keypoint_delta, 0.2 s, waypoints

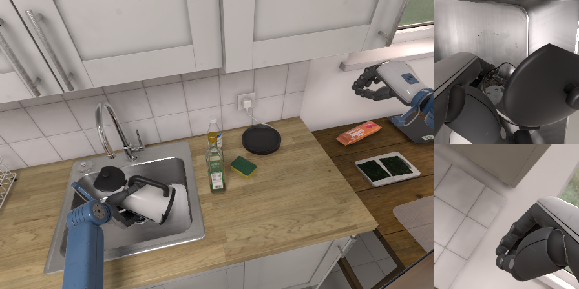R 460 498 750, -25 68 69, -17 -73 66, 0, tips 21 58 176, 30 74 178, 6 72 177, -18 74 173, -39 77 155. L -375 814 572, 49 32 81, 48 -88 5, 118, tips 15 -2 178, 30 -139 178, 6 -144 178, -17 -145 172, -40 -136 151. Camera 805, -5 70 71, 100 7 0

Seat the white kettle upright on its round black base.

R501500500t500502499i500498499r500501500l500501500 L494506499490501500524484498t507465501i499521503m499516501r500507501l500500500
